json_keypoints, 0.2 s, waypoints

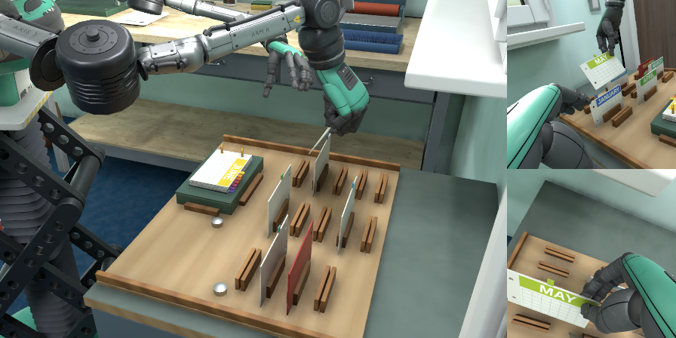R 635 -177 191, -19 41 -89, 79 -48 -38, 0, tips 15 42 124, 24 53 125, 6 53 125, -10 41 57, -22 41 51. L 573 129 137, -14 -61 -78, -55 71 -45, 96, tips 15 12 123, 21 -106 124, 4 -106 125, -13 -107 122, -28 -104 102. Base. Camera 446 -974 580, 5 86 -52, 100 -6 0
{"right": {"points": [657.9, -225.8, 298.2, 627.3, -172.5, 194.7, 643.2, -182.0, 187.0], "thumb": [14.8, 41.6, 123.6], "index": [23.7, 53.1, 125.1], "middle": [5.8, 53.3, 124.5], "ring": [-9.8, 41.5, 56.7], "little": [-21.6, 40.8, 51.3]}, "left": {"points": [590.2, 201.5, 230.4, 541.5, 169.5, 110.6, 604.8, 87.6, 162.9], "thumb": [15.1, 12.0, 123.1], "index": [21.1, -105.7, 124.2], "middle": [4.0, -106.2, 125.3], "ring": [-12.5, -106.9, 121.6], "little": [-28.1, -104.4, 102.2]}, "base": [0.0, 0.0, 0.000]}

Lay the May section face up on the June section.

{"right": {"points": [632.6, -228.7, 277.4, 581.1, -167.8, 187.1, 594.4, -177.1, 175.5], "thumb": [17.7, 62.1, 114.4], "index": [21.4, 42.8, 120.7], "middle": [5.2, 43.5, 119.6], "ring": [-9.8, 42.4, 55.9], "little": [-21.2, 40.8, 51.2]}}
